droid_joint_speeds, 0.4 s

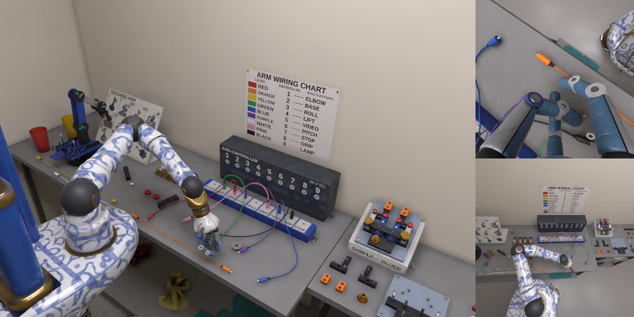R joints -28 77 -74 130 -85 -48 -16, 352 -279 858, 1 -38 -92, -4 92 -38, 24, tips 0 28 102, 14 8 146, -14 8 146. Torso joints 575. Base. Camera -364 -924 1841, 67 52 -53, 62 -79 1

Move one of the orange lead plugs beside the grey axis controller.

[0.01, 0.01, 0.01, 0.00, 0.02, 0.01, -0.01, 0.83, 0.000, 0.000, 0.000, 0.000, 0.000, 0.000, 0.000, 0.000, 0.000, 0.000, 0.000, 0.000, 0.000]
